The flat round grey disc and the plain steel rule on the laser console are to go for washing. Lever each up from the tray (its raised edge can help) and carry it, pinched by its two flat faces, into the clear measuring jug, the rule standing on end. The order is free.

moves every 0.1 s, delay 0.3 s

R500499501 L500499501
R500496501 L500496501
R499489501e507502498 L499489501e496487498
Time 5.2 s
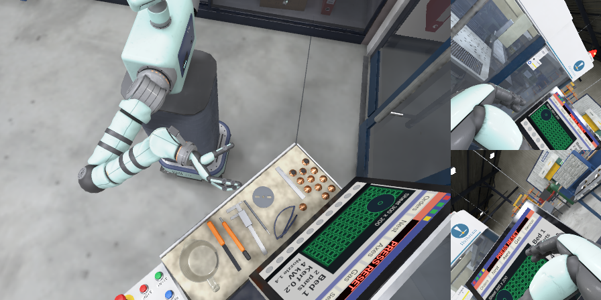C570 R507683305598484514516510402080t513490603i518589604m503590605e401728308 L534676435486492401402486515081t513510603i518411604m503411605e484670546

R499481501e514503497 L499482501e494475496
R499475500e517498496 L499475500e494470496
R500474500e517495496 L499474500e495473497
R500476501e514492497 L500477501e496475498
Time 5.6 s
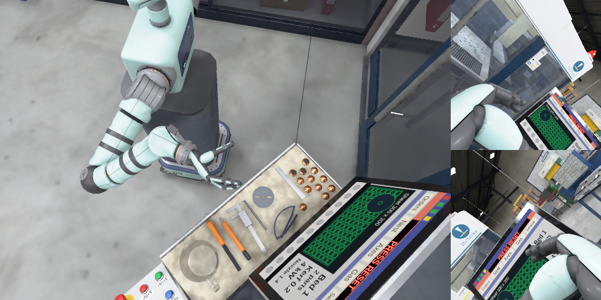C570 R506680305598484514516510402080t513490603i518589604m503590605e402728307 L534673436486492401402486515081t513510603i518411604m503411605e483668546

R501479501e511491499 L501479502e498476498
R501479501e511490499 L501479501e498475497
R501479501e511490499 L501480501e498475497
R501483501e510493501 L501484501e499476497
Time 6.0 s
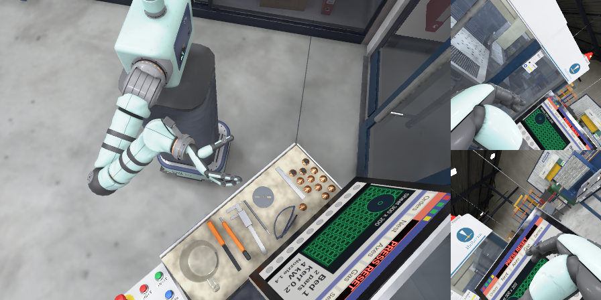C570 R506669305598484514516510402080t513490603i518589604m503590605e410726305 L533663435486493401402486515081t513510603i518411604m503411605e481656544

R501489501e509499503 L501490501e500479497
Re507503503 Le500489497
hold
hold
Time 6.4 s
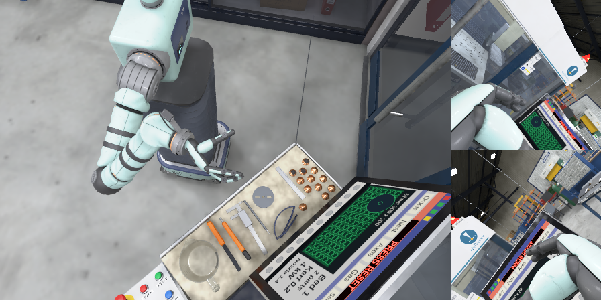C570 R507661305598484514516510402080t513490603i518589604m503590605e414722305 L534655435486492401402486515081t513510603i518411604m503411605e480645543

hold
L500497501
R502499500499500501500
R507504497498500503500
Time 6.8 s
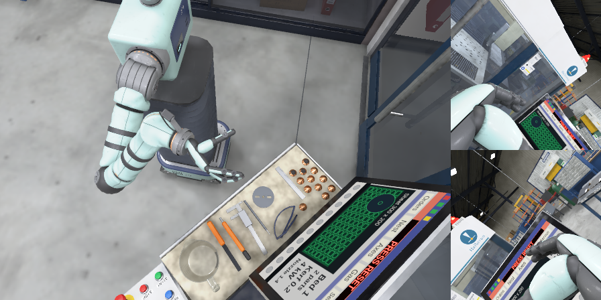C570 R507661305598484514516510402080t513490603i518589604m503590605e416723306 L534655435486492401402486515081t513510603i518411604m503411605e480642543

R514510494496499506500
R523517491492499510500
R529523487490499513500
R532526486490498514500
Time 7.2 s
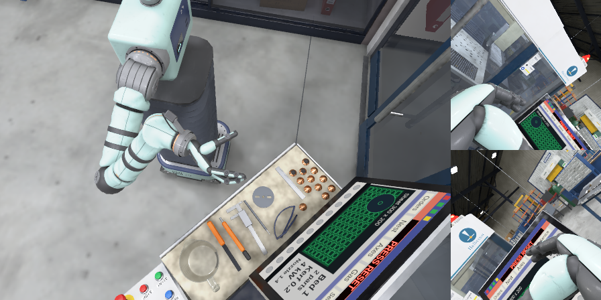C570 R509663304598487515516509402080t513490603i518589604m503590605e416722306 L534655436486492401402486515081t513510603i518411604m503411605e480642543

R534527486489498515500
R534527485489499516500
R531527487489499516500
R527527490489498515500
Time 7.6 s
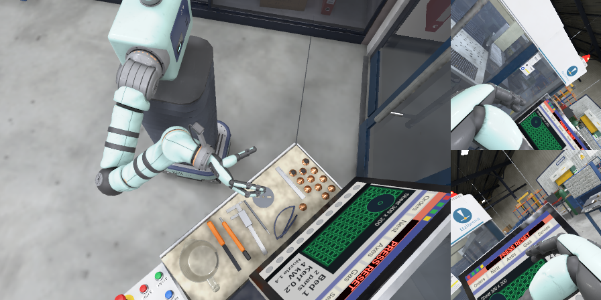C570 R522675298598508518518498402080t513490603i518589604m503590605e418720304 L534655435486492401402486515081t513510603i518411604m503411605e480642543

R519528495489498515500e505480494
R509529501489499515500e500482496
R500529507489499515500
R495529510489498515500
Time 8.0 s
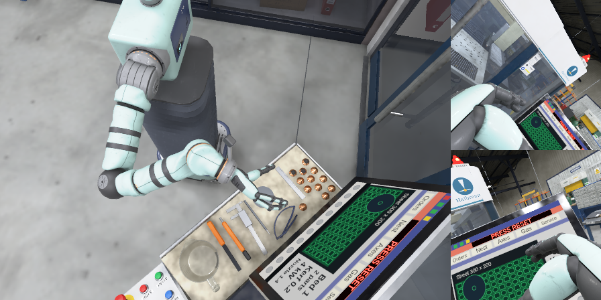C570 R535688292593533516522485404080t513490603i518589604m503590605e423712300 L534655435486493401402486515081t513510603i518411604m503411605e480642543

R494530511489498515500
R494530511489499516500
R494530511489499516500
R495530511489498515500e503487498
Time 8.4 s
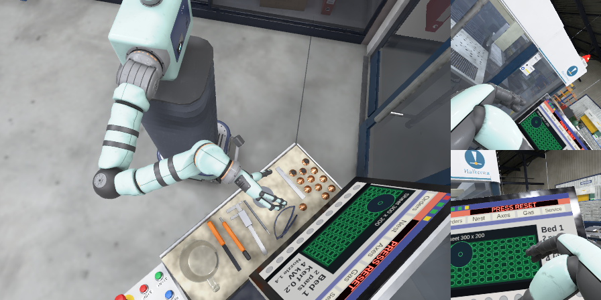C570 R535703295583555511529475408080t513490603i518589604m503590605e422706299 L534655435486492401402486515081t513510603i518411604m503411605e480642543

R495530511489498515500e504485497
R495530511489498515500
R495530511489498515500
R495531511490499515500
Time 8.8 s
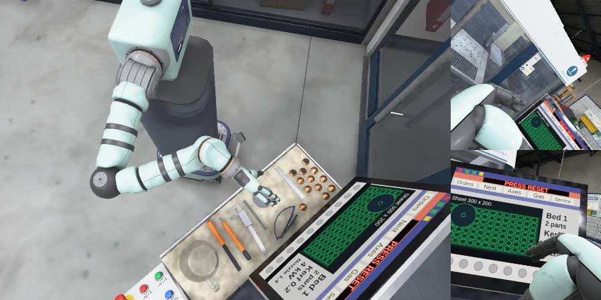C570 R532718299567574501537467413080t513490603i518589604m503590605e422702298 L534655435486492401402486515081t513510603i518411604m503411605e480642543

R495531511490499515500
R495531511489498516500
R495530511489498515500
R495529511490498514500
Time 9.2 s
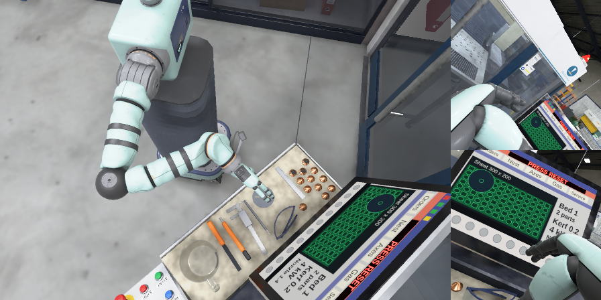C570 R529732303549586489547463420080t513490603i518589604m503590605e427699297 L534655435486492401402486515081t513510603i518411604m503411605e480642543

R496525510492499512500
R497517507494499509500
R498509504497499505500
R498503502499500502500
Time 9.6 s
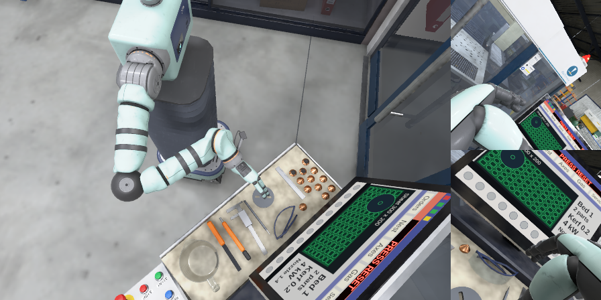C570 R526746307530592475557462428080t513490603i518589604m503590605e434708298 L534655435486493401402486515081t513510603i518411604m503411605e480642543

hold
hold
hold
hold
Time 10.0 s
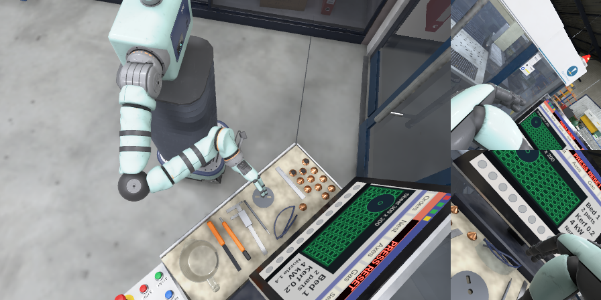C570 R526751308524593471560462429080t513490603i518589604m503590605e436714299 L534655435486492401402486515081t513510603i518411604m503411605e480642543

hold
R500497501
hold
R499497501
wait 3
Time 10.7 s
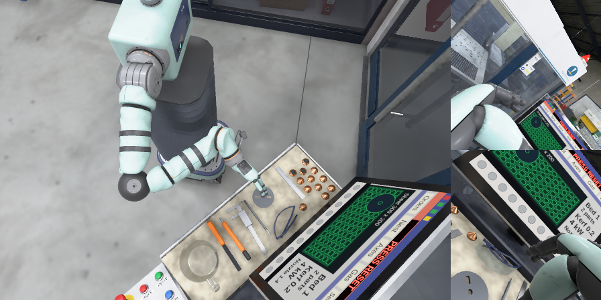C570 R526750308524593472560463429080t513490603i518589604m503590605e437714299 L534655435486492401402486515081t513510603i518411604m503411605e480642543

Rt512507502i500505498m500502500
Rt538530498i502515492m500512498
Rt550555484i503522487m500523493
Rt534573467i504524481m500531485
Rt501570462i503517486
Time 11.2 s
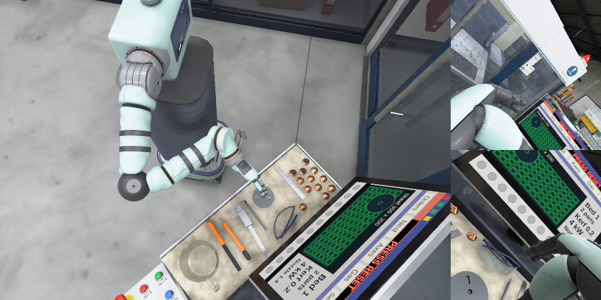C570 R525750308524593472560463429080t515491604i518590604m503590605e436714299 L534655435486492401402486515081t513510603i518411604m503411605e480642543

Ri502509491m500512491
Rt485520489m500506494
Ri500496503m500501498
Rt498501500i498479509m501487508
